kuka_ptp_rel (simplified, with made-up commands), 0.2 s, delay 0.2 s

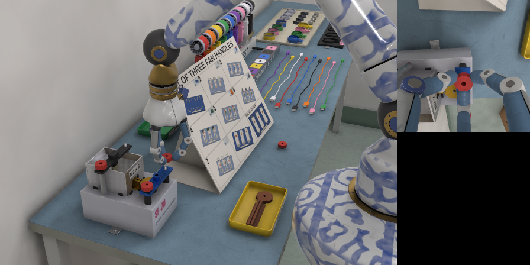R joints 25 39 31 100 -26 48 -130, 535 -17 147, -1 0 -100, -85 53 1, 20, tips 0 -18 146, 16 9 146, -15 9 146. Torso joints 589. Base. Camera 122 797 714, 33 -81 -49, -92 -38 0

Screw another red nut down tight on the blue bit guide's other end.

PTP_REL {A1 0.17, A2 -0.28, A3 0.06, A4 0.39, A5 -0.13, A6 -0.48, A7 -0.12}
GRIP(5.2)
